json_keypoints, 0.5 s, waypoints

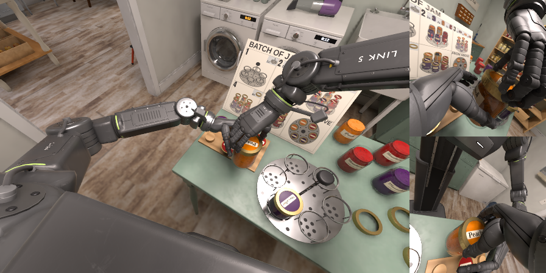R 396 -15 210, -1 0 -100, -67 74 0, 65, tips 11 0 105, 18 77 105, 4 78 105, -10 75 103, -23 73 91. L 418 -4 158, -61 -72 -34, -77 64 0, 81, tips 13 11 103, 18 -89 104, 4 -89 105, -10 -90 102, -24 -87 86. Base. Camera 123 22 600, 54 17 -82, 30 -95 0
{"right": {"points": [397.0, -15.0, 329.7, 424.7, -47.2, 209.7, 367.6, 16.3, 209.8], "thumb": [11.4, -0.4, 105.3], "index": [17.6, 76.8, 105.3], "middle": [3.5, 78.3, 105.1], "ring": [-10.0, 75.1, 102.6], "little": [-23.1, 73.3, 91.3]}, "left": {"points": [490.9, 82.5, 199.8, 379.7, 28.8, 158.6, 456.7, -35.9, 158.2], "thumb": [12.8, 10.8, 103.0], "index": [17.7, -89.3, 104.2], "middle": [3.8, -89.4, 105.4], "ring": [-10.4, -90.0, 102.1], "little": [-23.6, -86.8, 86.4]}, "base": [0.0, 0.0, 0.000]}

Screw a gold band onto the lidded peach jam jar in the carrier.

{"right": {"points": [399.4, -22.3, 339.7, 427.5, -43.6, 219.7, 369.8, -2.5, 219.8], "thumb": [12.5, 45.5, 98.3], "index": [16.2, 50.8, 102.5], "middle": [4.3, 63.1, 103.2], "ring": [-9.3, 67.9, 101.5]}, "left": {"points": [479.9, 70.8, 199.3, 368.8, 16.9, 158.6, 445.8, -47.8, 158.2], "index": [17.7, -89.1, 104.3], "middle": [3.8, -89.5, 105.4], "ring": [-10.8, -90.0, 102.0], "little": [-23.8, -87.4, 86.2]}, "base": [0.0, -0.2, 0.000]}
